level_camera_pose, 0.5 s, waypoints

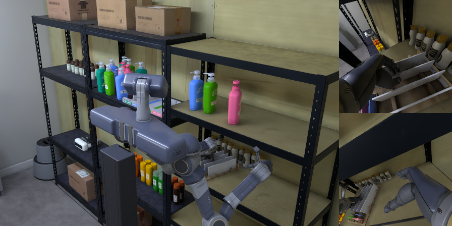R 441 887 1524, -32 48 82, 93 0 36, 96, tips 15 -12 123, 21 106 124, 4 106 125, -13 107 122, -28 104 102. L 262 1065 1903, 38 90 22, 50 0 -86, 13, tips 15 -33 124, 24 -61 125, 6 -61 125, -10 -40 66, -21 -39 60. Base. Camera 1139, 0 37 93, 100 0 0
R610722631468548582593500536096t500500500i500500500m500500500r500500500l500500500 L566766726538590522550500414013t500500500i500500500m500500500r500500500l500500500 B500500500

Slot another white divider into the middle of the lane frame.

L565766726538590522550500414012t500497500i500502500m500502500l500500501
